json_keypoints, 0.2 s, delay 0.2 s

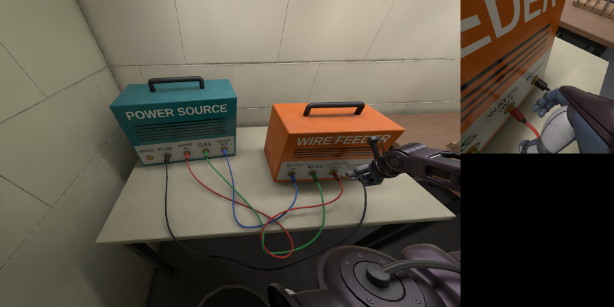R 274 -586 910, 47 33 -82, -14 -89 -43, 45, tips 13 10 104, 20 68 105, 5 68 105, -8 34 56, -18 33 50. Base. Head -24 43. Camera 125 -38 1363, 67 -30 -68, -41 -91 0
{"arm": {"points": [217.7, -625.5, 1008.9, 278.4, -557.4, 924.4, 269.0, -615.6, 896.1], "thumb": [12.7, 10.1, 104.5], "index": [19.8, 68.2, 105.4], "middle": [5.1, 67.9, 105.2], "ring": [-8.3, 33.9, 56.2], "little": [-18.2, 32.7, 49.8]}, "base": [0.0, 0.0, 0.000], "head": [-0.421, 0.750]}

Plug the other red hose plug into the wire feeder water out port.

{"arm": {"points": [175.0, -608.2, 1079.5, 206.5, -531.9, 986.5, 214.6, -592.3, 962.7], "thumb": [12.5, 9.7, 104.3], "index": [20.0, 68.1, 105.4], "middle": [5.2, 67.8, 105.4], "ring": [-8.3, 33.9, 56.1], "little": [-18.0, 32.7, 49.9]}, "head": [-0.420, 0.753]}
